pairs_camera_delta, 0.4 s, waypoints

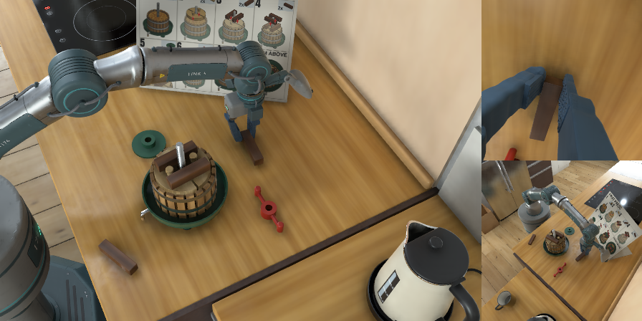R 21 -73 1456, -1 58 82, 93 -31 23, 23. Base. Camera 1166, 1 -58 -81

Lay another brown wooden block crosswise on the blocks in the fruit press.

position x=-55 y=-53 z=-125 rotation rx=+0.0 ry=-1.2 rz=-1.3 grip=-23 | base forward=+0 left=+0 turn_left=+0.0
